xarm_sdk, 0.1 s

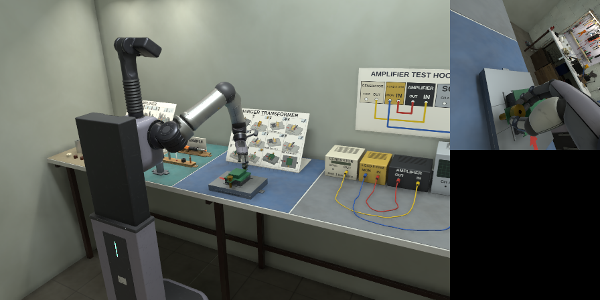R 424 -278 86, -1 0 -100, -83 -55 1, 17, tips 13 23 105, 20 52 105, 5 53 105, -9 36 47. Base. Camera -987 -1073 766, 79 50 -35, 52 -85 -6
arm.set_servo_cartesian([424.5, -278.5, 86.3, 179.5, 0.6, -56.4])
arm.set_gripper_position(183)
arm.move_thumb(12.6, 22.9, 104.6)
arm.move_index(20.3, 52.3, 105.4)
arm.move_middle(5.2, 53.3, 105.1)
arm.move_ring(-8.6, 36.2, 46.9)
base.move(0.0, 0.0, 0.0)

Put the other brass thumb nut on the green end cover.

arm.set_servo_cartesian([425.2, -278.0, 86.3, 179.6, 0.2, -61.4])
arm.set_gripper_position(197)
arm.move_thumb(12.6, 21.9, 104.6)
arm.move_index(20.3, 54.3, 105.4)
arm.move_middle(5.2, 55.3, 105.1)
arm.move_ring(-8.5, 35.6, 47.3)
base.move(-0.1, 0.0, 0.0)
